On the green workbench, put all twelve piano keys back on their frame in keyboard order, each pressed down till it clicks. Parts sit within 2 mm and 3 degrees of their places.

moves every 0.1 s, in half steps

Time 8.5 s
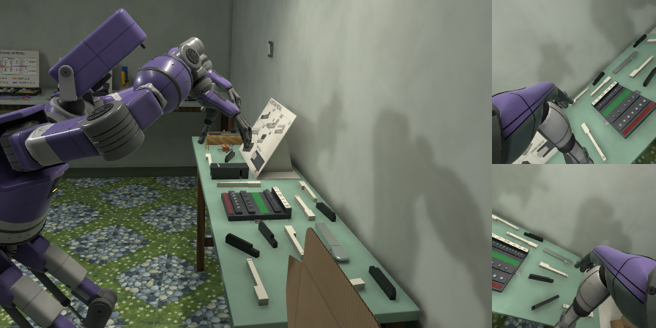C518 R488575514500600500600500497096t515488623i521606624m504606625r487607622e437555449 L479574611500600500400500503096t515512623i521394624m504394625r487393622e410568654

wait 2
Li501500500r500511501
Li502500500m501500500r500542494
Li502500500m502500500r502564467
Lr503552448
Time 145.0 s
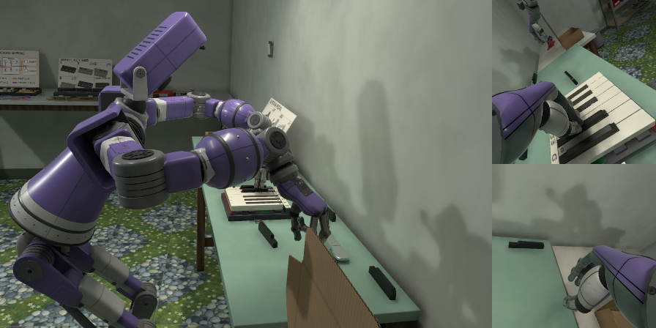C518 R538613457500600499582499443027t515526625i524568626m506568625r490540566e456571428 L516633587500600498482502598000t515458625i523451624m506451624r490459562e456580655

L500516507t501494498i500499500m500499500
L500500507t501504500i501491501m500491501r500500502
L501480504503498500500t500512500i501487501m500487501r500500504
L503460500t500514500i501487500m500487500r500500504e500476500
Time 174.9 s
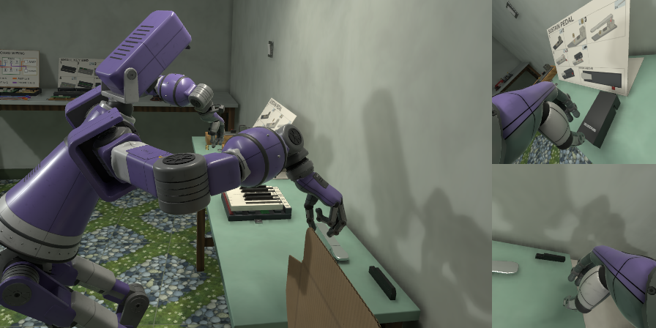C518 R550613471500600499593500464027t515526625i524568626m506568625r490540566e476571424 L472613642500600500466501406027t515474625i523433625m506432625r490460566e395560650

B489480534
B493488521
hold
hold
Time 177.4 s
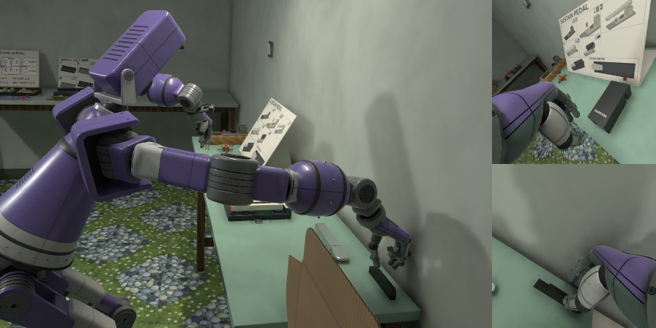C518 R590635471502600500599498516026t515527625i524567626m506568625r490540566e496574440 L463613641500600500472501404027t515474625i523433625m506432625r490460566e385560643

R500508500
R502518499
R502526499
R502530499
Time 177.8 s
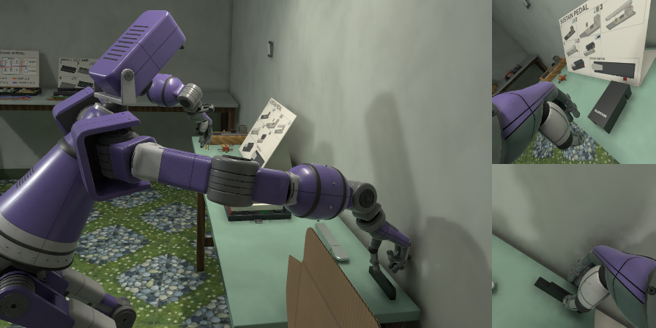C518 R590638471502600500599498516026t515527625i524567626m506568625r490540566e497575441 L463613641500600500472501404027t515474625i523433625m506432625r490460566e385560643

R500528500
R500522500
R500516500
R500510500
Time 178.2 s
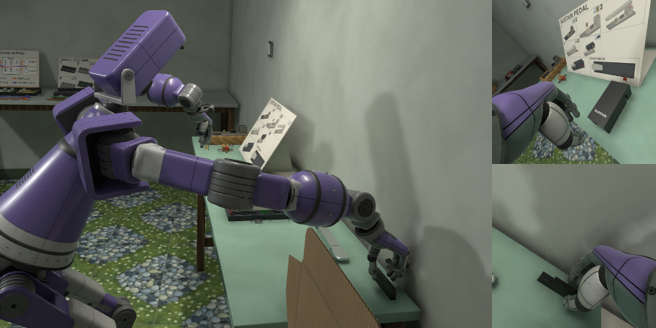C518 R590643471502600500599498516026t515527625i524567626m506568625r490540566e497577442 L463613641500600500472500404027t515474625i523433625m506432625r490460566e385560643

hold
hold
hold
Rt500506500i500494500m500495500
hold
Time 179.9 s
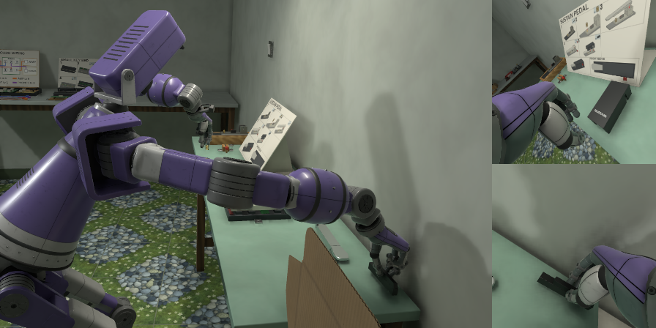C518 R590639471502600500599498516006t515536624i524557626m506558625r490540561e497576441 L463613641500600500472500404027t515474625i523433625m506432625r490460566e385560643

R500438500r500500497
R500436500
R500444500
R500460500r500501497
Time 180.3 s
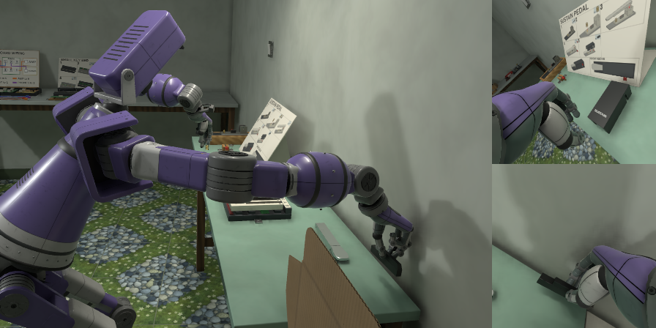C518 R590627471502600500599498516006t515536624i524557626m506558625r490540559e496573440 L463613641500600500472501404027t515474625i523433625m506432625r490460566e385560643

R502478499
R502492499
Rt501511497r500501499
hold
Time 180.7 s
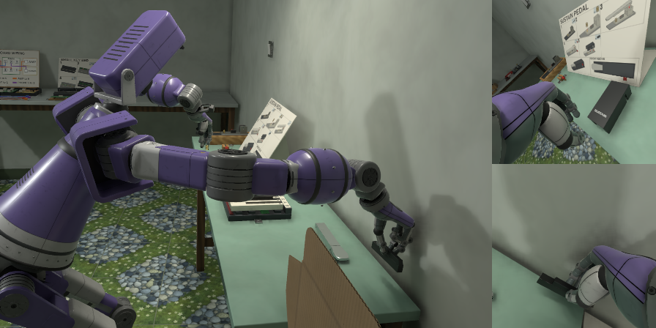C518 R590625471502600500599498516006t515536624i524557626m506558625r490542556e496572440 L463613641500600500472500404027t515474625i523433625m506432625r490460566e385560643

hold
R500496500
R498492504
R489492516500506500500
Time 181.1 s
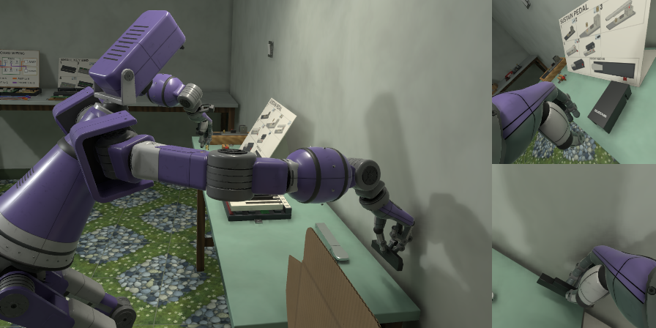C518 R590624471502600500599498515006t515536624i524557626m506558625r490542556e495572440 L463613641500600500472501404027t515474625i523433625m506432625r490460566e385560643

R476496531501516502500
R457500559501530504500e497484500
R439500582501540504500e502474509
R429500598501548504500e511474524
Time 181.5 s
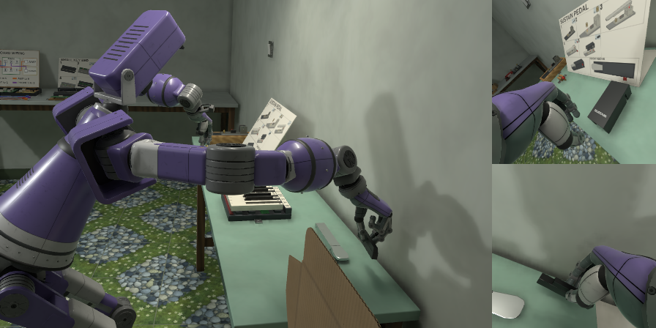C518 R580624485500600501600500492006t515536624i524557626m506558625r490542556e495568440 L463613641500600500472500404027t515474625i523433625m506432625r490460566e385560643

R422500605501554504500e524480544
R420498609500554507500e532482561
R421500607502554506500e534476577
R419502608502554506500
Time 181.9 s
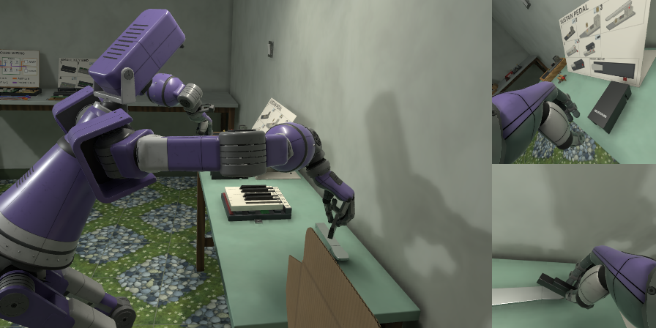C518 R563624507498600503589503454006t515536624i524557626m506558625r490542556e500564451 L463613641500600500472500404027t515474625i523433625m506432625r490460566e385560643

R416502610502554506500
R419498611502554506500
R417502609504556505500
R417502609504554505500e513498619
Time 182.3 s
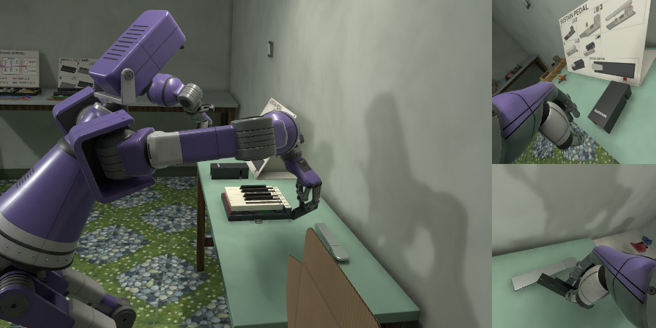C518 R545624530498600506564506423006t515536624i524557626m506558625r490542556e506562473 L463613641500600501472501404027t515474625i523433625m506432625r490460566e385560643

R416502610505554506500e498478622
R416500610504554505500e486470629
R419498608504554502500e475472625
R428500596504548502500e472486608
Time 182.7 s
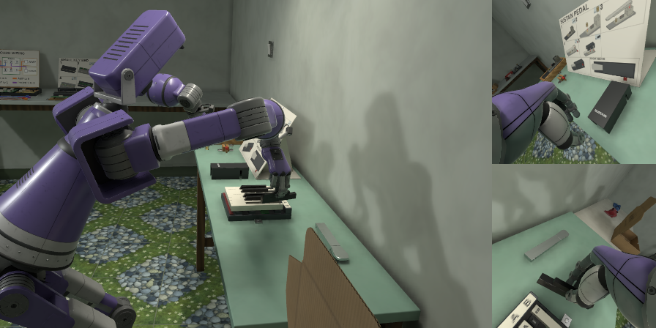C518 R528624552499599510530510405006t515536624i524557626m506558625r490542556e504557499 L463613641500600501473501404027t515474625i523433625m506432625r490460566e385560643

R438502580506542501500e476502587
R457516556504528502500e484514558
R474528532501516502500
R490530513501506502500
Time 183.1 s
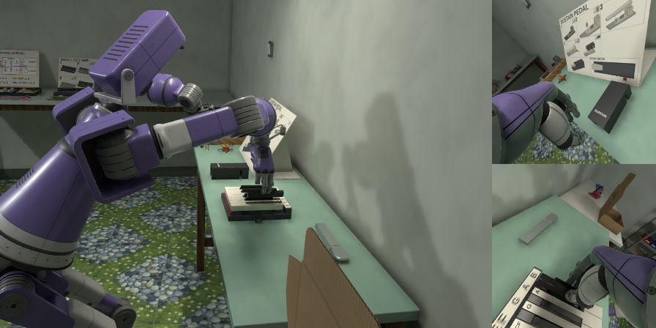C518 R520627563501599512512512401006t515536624i524557626m506558625r490542556e500559513 L463613641500600501472501404027t515474625i523433625m506432625r490460566e385560643

R497524502
R502514499
hold
R500500500
hold
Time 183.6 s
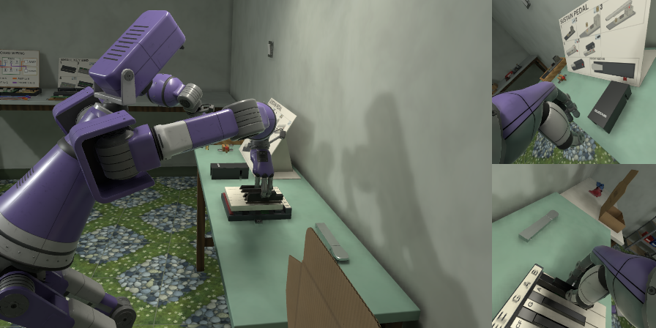C518 R520630563500599512512512401006t515536624i524557626m506558625r490542556e500561513 L463613641500600500472500404027t515474625i523433625m506432625r490460566e385560643

R500500500
R501504502500502500500
R503508500500502503500
R501510502500502503500
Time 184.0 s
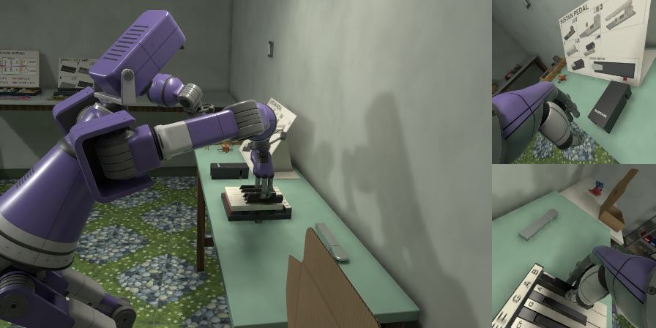C518 R520631563499599512511512401006t515536624i524557626m506558625r490542556e500562513 L463613641500600500472500404027t515474625i523433625m506432625r490460566e385560643

R501508502
R500506500
R501504494
hold
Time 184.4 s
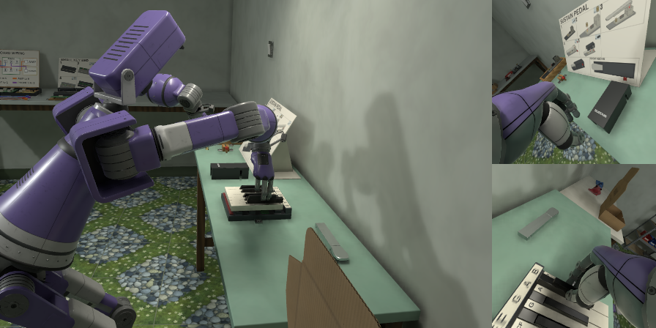C518 R520632562499599512510512401006t515536624i524557626m506558625r490542556e500562513 L463613641500600500472500404027t515474625i523433625m506432625r490460566e385560643

R502502496
R500502500497500500500t502511496i498493497r500501500
R497504502489500499500
R495506506480500497500
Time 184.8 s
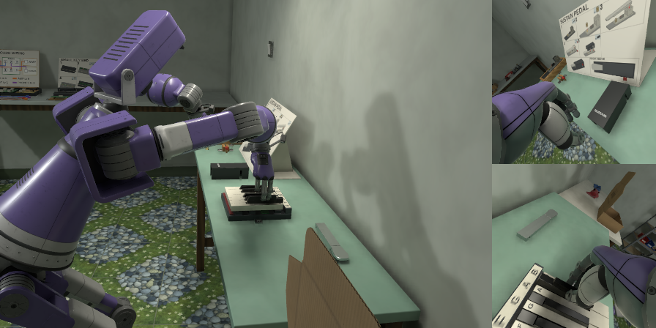C518 R520633562500600507511507401006t515536624i523556625m506558625r490543556e500563515 L463613641500600500472501404027t515474625i523433625m506432625r490460566e385560643

R494506512476500496500
R494506512479500496500
R498508507488500497500
R498508501
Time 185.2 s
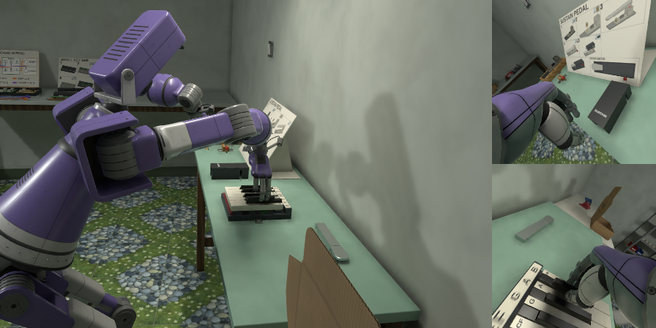C518 R519634564502600495511495401006t515536624i523556625m506558625r490543556e495567524 L463613641500600500472501404027t515474625i523433625m506432625r490460566e385560644

hold
R500502500
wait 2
Rt501506498i499496499m500498499
R500498497t500501500i500499500m500499500
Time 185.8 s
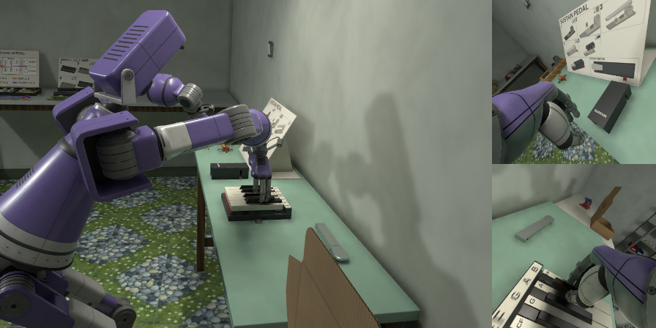C518 R519635564502600495511495401006t515536624i523557625m506558625r490543556e495567524 L463613641500600500472501404027t515474625i523433625m506432625r490460566e385560643

Rt500499500i500501500m500501500
Rt500499500i500502500m500502500
Rt500498500i500502500m500503500
Rt500498500i500503500m500503500
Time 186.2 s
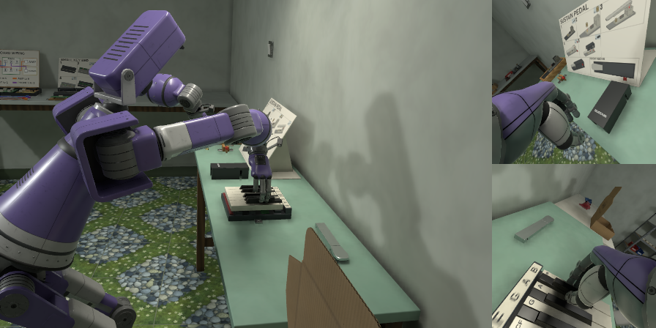C518 R519635563502600495511495401011t514534624i523559625m506560625r490543556e495567524 L463613641500600500472500404027t515474625i523433625m506432625r490460566e385560643

Ri500503500r500500501
Rr500498505
R500498500t501503500i501497500m500497500r500497510
R500490500t501505500i501495500m500495500
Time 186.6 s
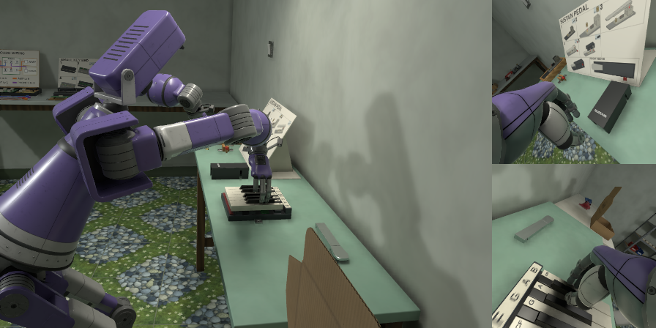C518 R519634563502600495511495401013t514533624i523561626m506562625r490541561e495567524 L463613641500600500472501404027t515474625i523433625m506432625r490460566e385560643

R500482500i500495500
R501484502502496503500t500504500i500494500m500495500
R504490505505492504500t500504500i500494500m500495500
R504498505505492504500t500504500i500495500m500495500
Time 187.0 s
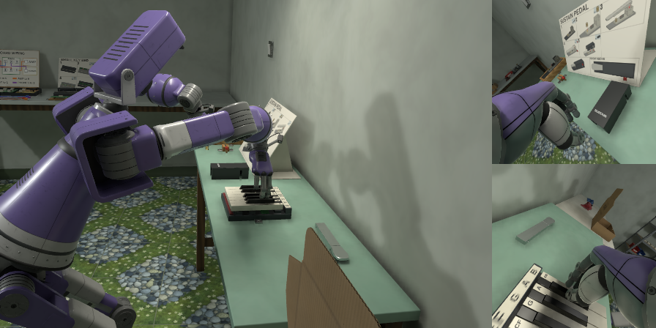C518 R520631564501600497513497401001t515538624i524554626m506555625r490540566e496565523 L463613641500600500472500404027t515474625i523433625m506432625r490460566e385560643

R502500506505492504500t500504500m500495500
R501502504504494502500t500502499i499497499m500499499
R501504502503496500500t500507497i499495498m500497498r500500498
R501508502t501511496i498494497m500495497r500500497
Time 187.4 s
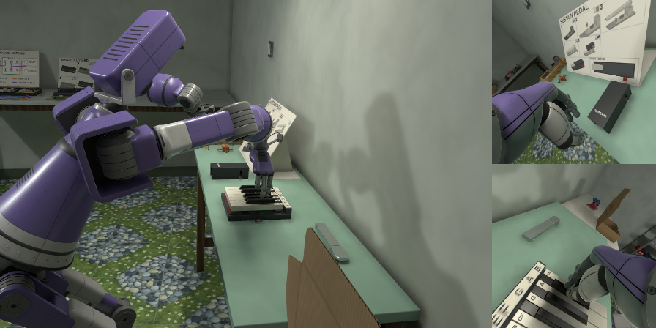C518 R520632565500600500518500402000t515541624i524550625m506552625r490540566e496564522 L463613641500600500472500404027t515474625i523433625m506432625r490460566e385560643

R500512500t501508498i499496499m500496499r500500497
R500516500t501503500i499498500m500499500r500500497
R500518500r500500497
R500524500t501504499
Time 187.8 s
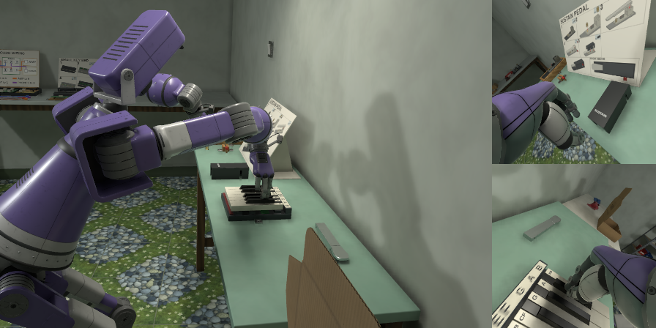C518 R520633565500600500518500402000t514541625i523548625m506550624r490540562e496565522 L463613641500600500472501404027t515474625i523433625m506432625r490460566e385560643

R500528500r500501499
R498528501i501501500
R498528501t501505498
Rt501505498i501502500
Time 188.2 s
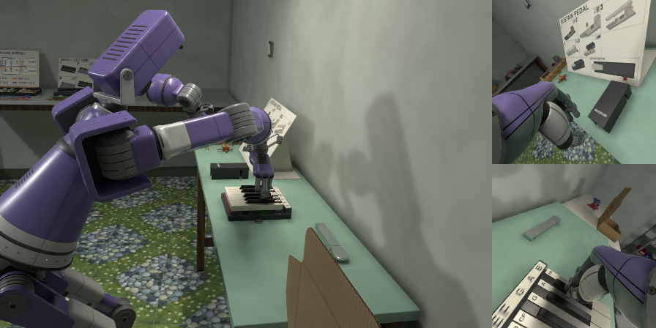C518 R520634564501600500518500402000t514539625i523546624m506549623r490541561e496566522 L463613641500600501472501404027t515474625i523433625m506432625r490460566e385560643

Rt501505498i501503501m500500501
hold
R500524503i502507502
R500512503t501499500i503510503m500507502r500500501
R500492503t500487500i504520503m501517502r500499504
R499460498t500479500i503527502m501522502r500499505
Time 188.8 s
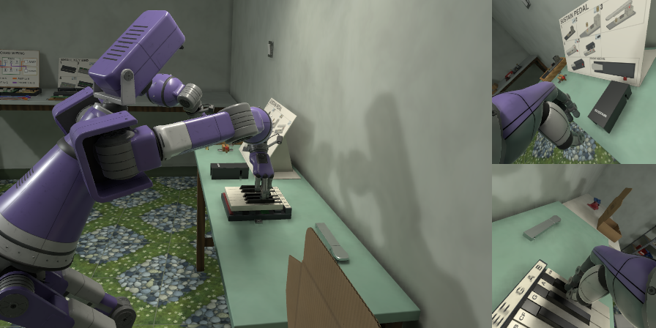C518 R520633565500600500518500402000t514538624i523548625m506552624r490541561e496565522 L463613641500600500472501404027t515474625i523433625m506432625r490460566e385560644

R500430487i502524500m500519500
R499422463i499515499
R498432436t501497500i498505499
R499444407e513430409
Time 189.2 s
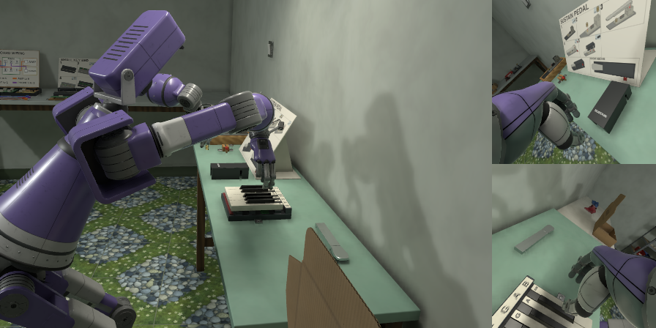C518 R520618557500600500518500402041t514519624i525576626m506574625r490540566e499555513 L463613641500600500472500404027t515474625i523433625m506432625r490460566e385560643

R500448389e507426394
R499452384i500499500e505444388
R498458393e502464395
R499470423e498478426
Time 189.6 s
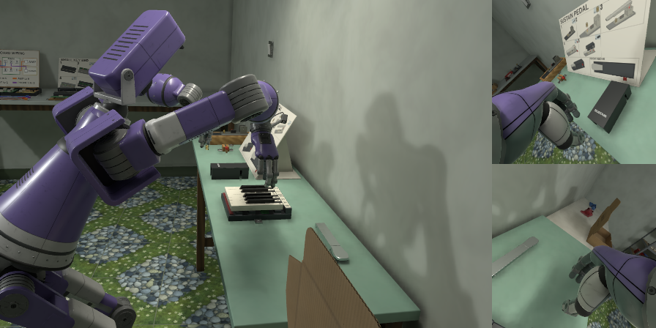C518 R520608535500600501518501402041t515519625i524575626m506574625r490540566e500543490 L463613641500600500472500404027t515474625i523433625m506432625r490460566e385560643

R499480450
R500492477
hold
hold
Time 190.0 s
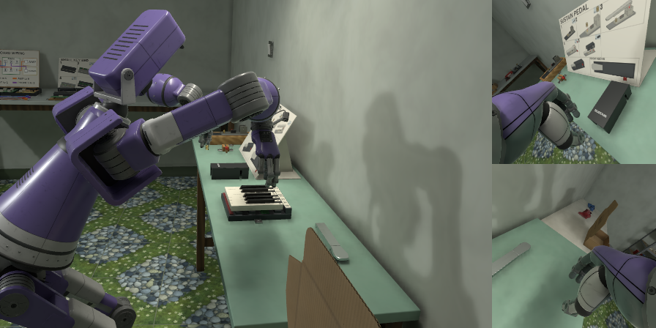C518 R520606528500600500518500402040t515519625i524574626m506574625r490540566e499541483 L463613641500600500472500404027t515474625i523433625m506432625r490460566e385560643

hold
hold
hold
hold
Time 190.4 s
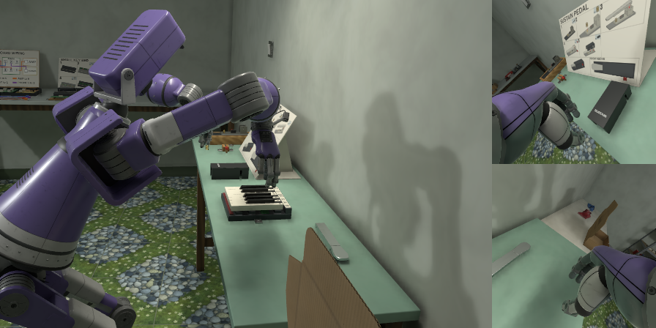C518 R520606528500600500518500402040t515519625i524574626m506574625r490540566e500541483 L463613641500600500472501404027t515474625i523433625m506432625r490460566e385560643

hold
hold
hold
hold
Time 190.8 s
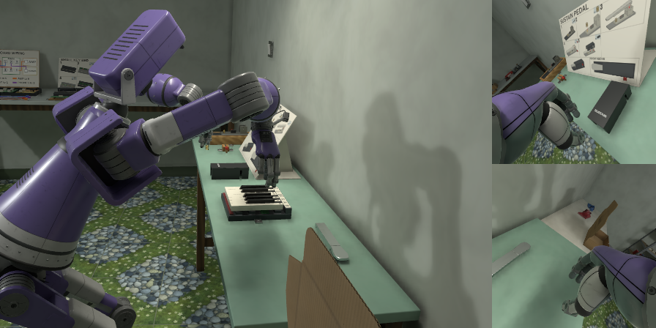C518 R520606528500600500518500402040t515519625i524574626m506574625r490540566e500541483 L463613641500600500472501404027t515474625i523433625m506432625r490460566e385560643

done
